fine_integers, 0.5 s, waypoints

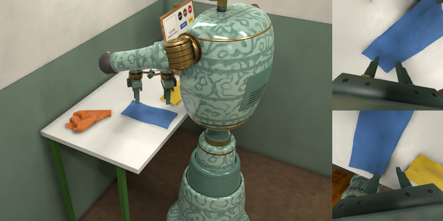R 319 12 73, -4 6 -100, 80 -59 -6, 46. L 434 115 74, -2 5 -100, -81 58 5, 46. Base. Camera -742 1128 1075, 57 -59 -57, -72 -69 0
31882,1190,7280,-27444,-13867,112,4643,43433,11502,7401,-14271,27936,890,4635,0,0,0

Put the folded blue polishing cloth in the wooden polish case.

34383,2522,7842,-24462,-19683,91,5394,39973,14864,7952,-19839,24322,-76,5386,4,10,-3
